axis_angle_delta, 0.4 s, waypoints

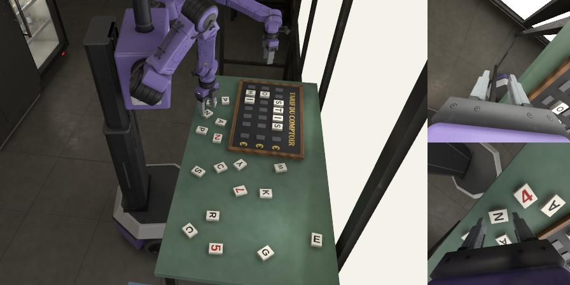R 273 -11 862, 0 0 -100, 72 69 0, 58. L 588 324 883, 0 0 -100, 20 -98 0, 41. Base. Camera 236 -1225 1896, 4 70 -72, 100 -5 1

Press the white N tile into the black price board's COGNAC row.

right position: 0.0 -0.1 -1.9
left position: 0.0 0.0 0.0; rotation: -0.18 0.93 -0.31 0.4
base: 0.0 0.0 -0.1
